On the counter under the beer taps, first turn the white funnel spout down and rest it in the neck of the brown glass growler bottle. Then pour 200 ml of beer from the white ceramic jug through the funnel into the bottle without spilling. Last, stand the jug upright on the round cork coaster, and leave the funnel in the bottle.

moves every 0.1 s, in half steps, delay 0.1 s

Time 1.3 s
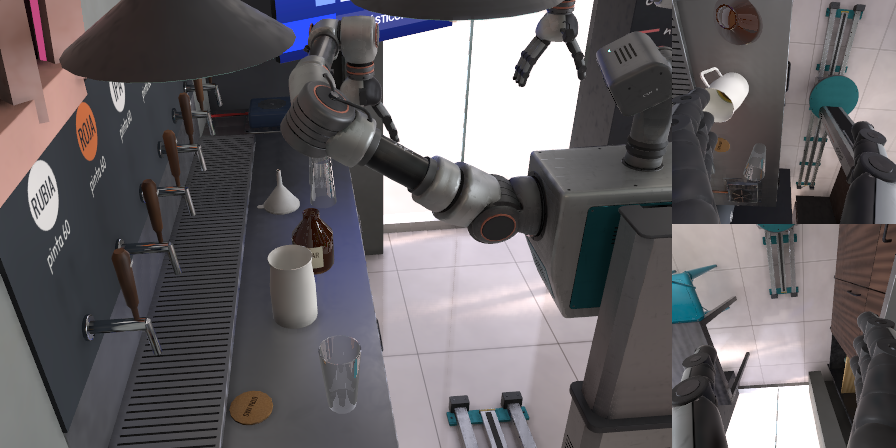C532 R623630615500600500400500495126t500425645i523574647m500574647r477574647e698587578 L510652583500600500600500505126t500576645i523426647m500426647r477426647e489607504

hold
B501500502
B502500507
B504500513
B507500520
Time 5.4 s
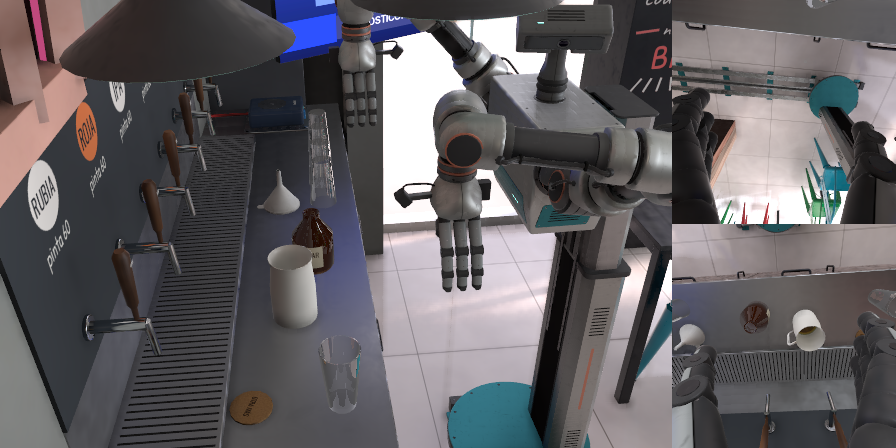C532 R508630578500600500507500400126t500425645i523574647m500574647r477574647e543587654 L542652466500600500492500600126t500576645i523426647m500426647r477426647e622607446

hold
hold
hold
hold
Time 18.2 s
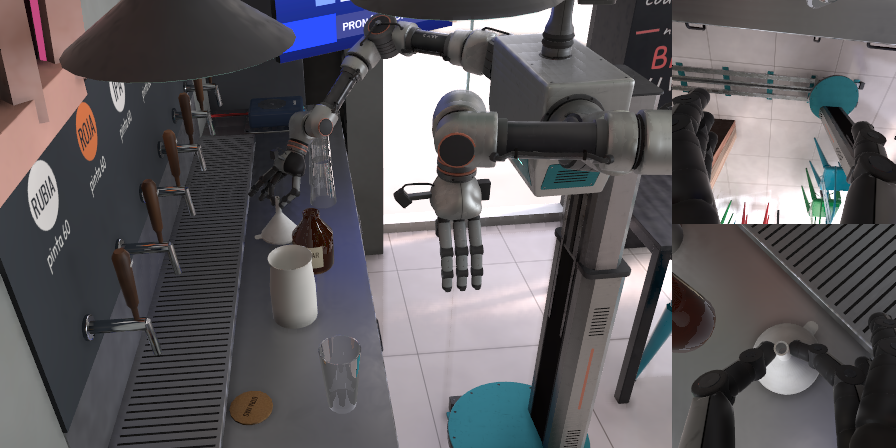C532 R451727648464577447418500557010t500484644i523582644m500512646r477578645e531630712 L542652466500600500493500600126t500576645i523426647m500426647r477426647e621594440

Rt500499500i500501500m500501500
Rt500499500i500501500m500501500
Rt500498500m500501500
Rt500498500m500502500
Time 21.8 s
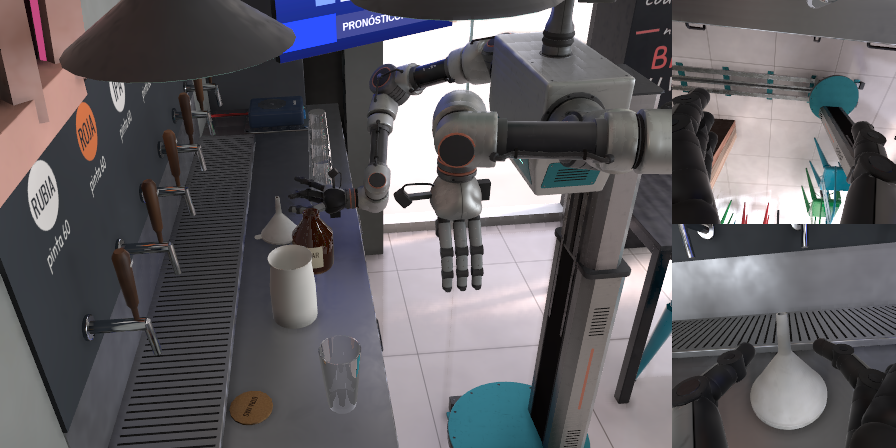C532 R462729648400500494494500600054t500463645i523602629m500535647r477601631e536665707 L542652466500600500493500600126t500576645i523426647m500426647r477426647e621594440

R482514498t500502500i500501500m500498500r500502498
R480516497t500503500i500500501m500497500e490506481
R480514497t500507499i500496504m500490498r500500499
R482510498t500504500i500499500m500497500r500503497
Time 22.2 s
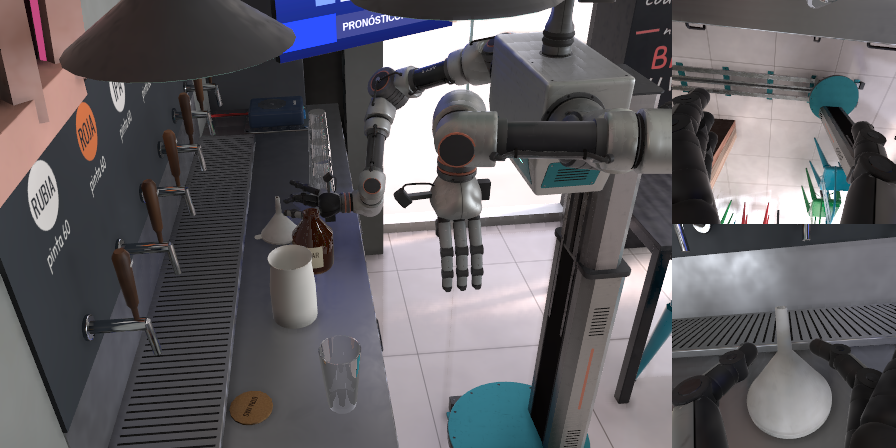C532 R458732647400500494494500600048t500466645i523603629m500532646r477600632e534667704 L542652466500600500493500600126t500576645i523426647m500426647r477426647e621594440

R484508498t500504499i500499500m500494499r500502498
R487504498t500501500i500502498m500501501r500504496
R489502500t500501500m500499500
R489502500t500506499i500499501m500491498r500502498
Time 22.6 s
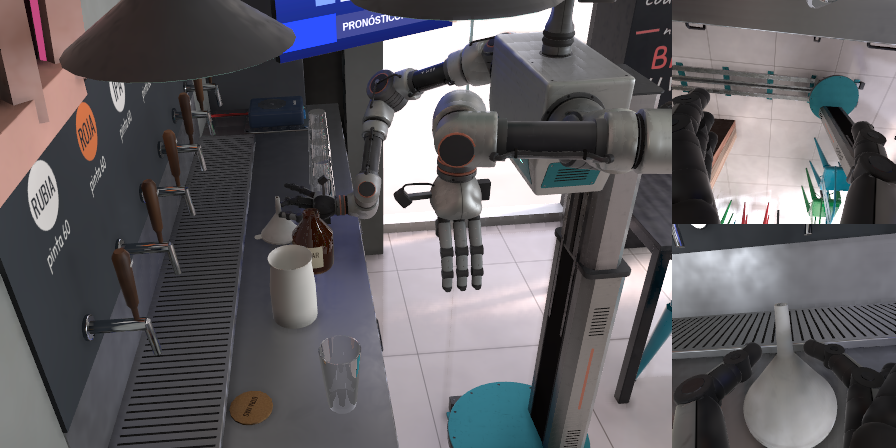C532 R455733647400500494494500600039t500470644i523602630m500526646r477598633e534668702 L542652466500600500493500600126t500576645i523426647m500426647r477426647e621593440

R490502498t500504501i500501500m500497501r500504496
R493502498
Rt500501500i500501500m500499500
Rt500507498i500495504m500490497r500502498
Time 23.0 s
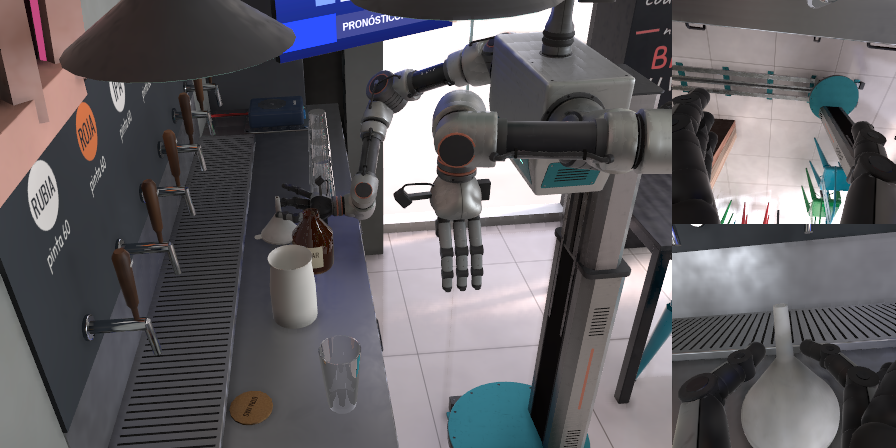C532 R453734647400500494494500600032t500473645i523603629m500523647r477597634e533668701 L542652466500600500493500600126t500576645i523426647m500426647r477426647e621594440

Rt500502500i500499500m500498500r500505495
Rt500504500m500498501
Rt500502501m500499502
Rt500503501m500497501
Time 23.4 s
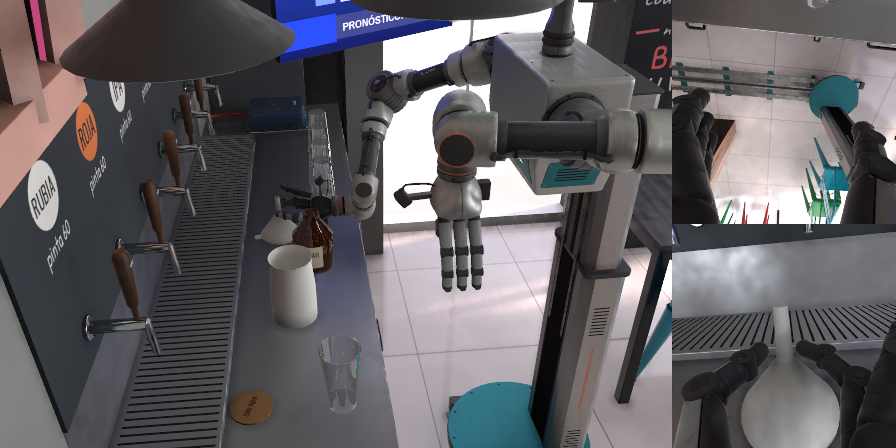C532 R453734647400500494494500600024t500477644i523597634m500519646r477597634e533668701 L542652466500600500493500600126t500576645i523426647m500426647r477426647e621594440

Rt500504500m500496500
Rt500504500m500495500
Rt500505500m500495500
Rm500495500
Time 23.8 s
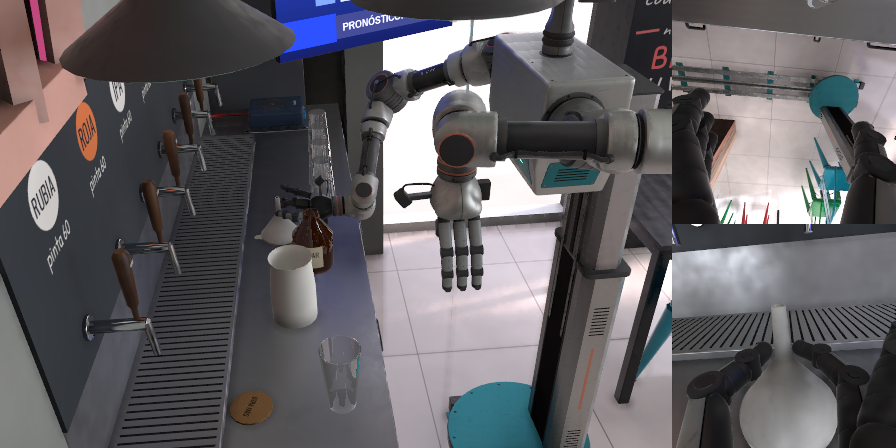C532 R453734647400500494494500600016t500480645i523598634m500515647r477598633e533668701 L542652466500600500493500600126t500576645i523426647m500426647r477426647e621594440

Rt500502500m500496499
Rt500507497i500503498m500487494r500502498
Rt500513494i500499500m500479489r500499501
Rt500515493i500496503m500477488r500496503
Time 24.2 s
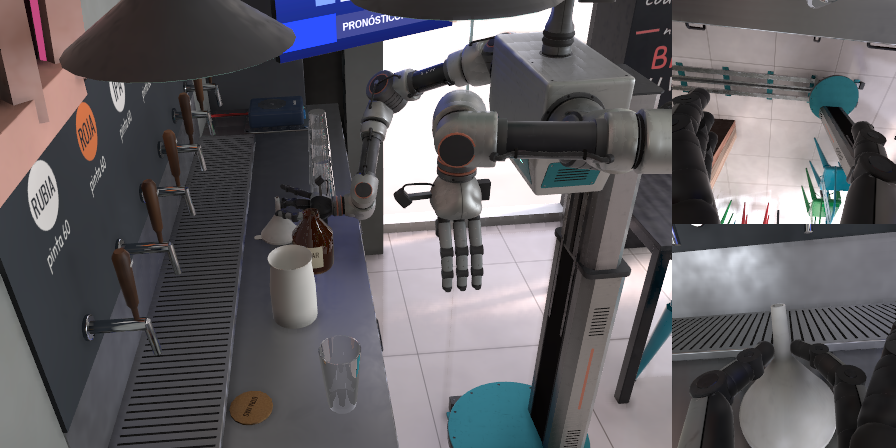C532 R453734647400500494494500600013t500482645i523598633m500513646r477597634e533668701 L542652466500600500493500600126t500576645i523426647m500426647r477426647e621594440

Rt500516494i500494505m500477489r500495504
Rt500515494i500493505r500495504
Ri500493505r500495504
Ri500494504
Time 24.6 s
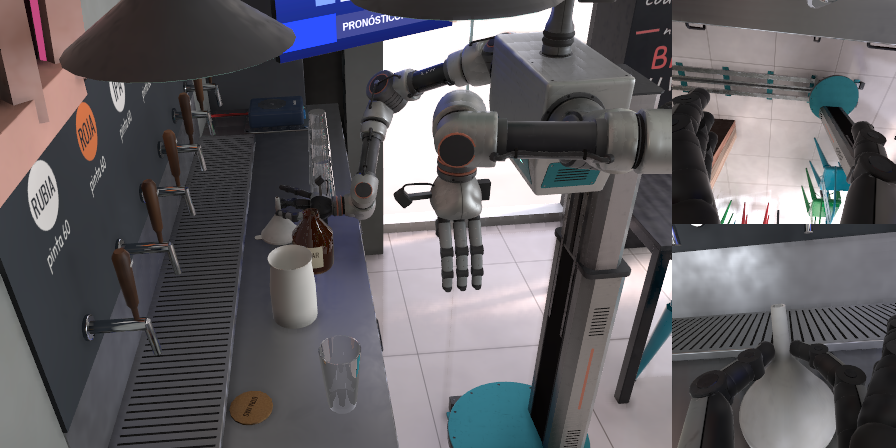C532 R453734647400500494494500600012t500483644i523592638m500512646r477592638e533668701 L542652466500600500493500600126t500576645i523426647m500426647r477426647e621594440

Ri500494504
R500498500
R500490500
R500480500
